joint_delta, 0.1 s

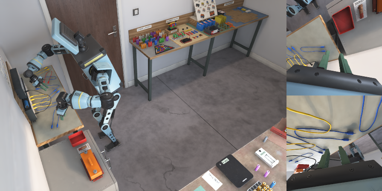R joints 100 43 -102 80 122 -84 -112, 452 -229 94, -45 35 -82, -60 -80 -1, 30. L joints 124 81 -101 120 95 -78 1, 417 376 234, 21 -16 -97, 61 79 0, 30. Torso joints 476. Base. Camera 435 1616 1432, -37 -63 -68, -85 52 -2

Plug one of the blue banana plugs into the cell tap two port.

R518464479504455410342500 L503501502501501497500500 T498 B500500500
